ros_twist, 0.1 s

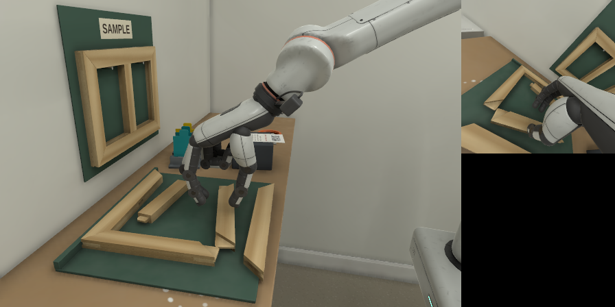R 586 135 860, 3 1 -100, 99 10 3, 41, tips 21 35 177, 34 97 178, 9 98 178, -14 57 94, -30 55 85. Base. Camera 399 649 1148, 29 -89 -35, -95 -31 2

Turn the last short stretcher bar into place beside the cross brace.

twist: {linear: {x: -0.026, y: -0.050, z: -0.007}, angular: {x: 0.00, y: -0.05, z: 0.53}}
gripper: {position: 0.041}
thumb: {thumb_x: 0.000, thumb_y: 0.000, thumb_z: 0.000}
index: {index_x: 0.000, index_y: 0.000, index_z: 0.000}
middle: {middle_x: 0.000, middle_y: 0.000, middle_z: 0.000}
ring: {ring_x: 0.000, ring_y: 0.000, ring_z: 0.000}
little: {little_x: 0.000, little_y: 0.000, little_z: 0.000}
cmd_vel: {linear: {x: 0.000, y: 0.000}, angular: {z: 0.00}}
